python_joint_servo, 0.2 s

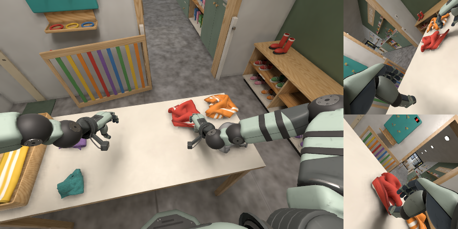R joints 99 49 40 122 -4 58 -66, 509 -184 88, 35 3 -94, 93 7 35, 33, tips 13 16 104, 18 62 105, 4 62 105, -11 63 103. L joints 133 45 36 130 26 25 -44, 481 155 196, 15 -6 -99, -91 39 -16, 53, tips 13 -6 105, 18 -72 106, 4 -72 105, -11 -72 102. Torso joints 747. Base. Head -10 52. Camera 128 -14 693, 60 -11 -79, -17 -99 0
right.servo_j([1.720, 0.849, 0.707, 2.124, -0.076, 1.017, -1.146])
right.gripper.move(0.033)
right.move_thumb(0.013, 0.016, 0.104)
right.move_index(0.018, 0.062, 0.105)
right.move_middle(0.004, 0.062, 0.105)
right.move_ring(-0.011, 0.063, 0.103)
left.servo_j([2.327, 0.785, 0.620, 2.263, 0.447, 0.441, -0.768])
left.gripper.move(0.053)
left.move_thumb(0.013, -0.006, 0.105)
left.move_index(0.018, -0.072, 0.106)
left.move_middle(0.004, -0.072, 0.105)
left.move_ring(-0.011, -0.072, 0.102)
torso.move(0.747)
base.move(0.000, 0.000, 0.000)
head.move(-0.173, 0.908)

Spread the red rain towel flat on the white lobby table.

right.servo_j([1.658, 0.815, 0.693, 2.082, -0.186, 1.088, -1.174])
right.move_thumb(0.013, 0.016, 0.105)
right.move_index(0.018, 0.063, 0.105)
right.move_middle(0.003, 0.062, 0.105)
left.servo_j([2.317, 0.888, 0.593, 2.222, 0.331, 0.335, -1.023])
left.move_index(0.017, -0.072, 0.106)
left.move_ring(-0.010, -0.072, 0.102)
head.move(-0.172, 0.909)
